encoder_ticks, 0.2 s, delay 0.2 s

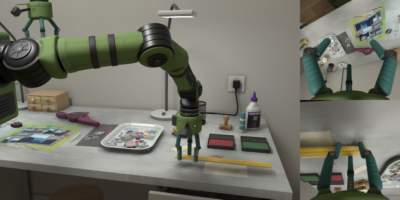R joints -43 104 3 77 114 -55 -39, 361 -589 39, 0 1 -100, -41 91 1, 48. L joints 132 -1 -104 64 134 -97 62, 443 -53 409, 0 0 -100, 0 100 0, 102. Torso joints 687. Camera -603 -613 464, 96 15 -23, 16 -99 -1
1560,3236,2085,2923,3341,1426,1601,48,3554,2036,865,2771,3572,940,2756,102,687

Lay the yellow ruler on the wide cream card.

1402,3257,2162,2856,3411,1482,1537,34,3554,2036,865,2771,3572,940,2756,102,687
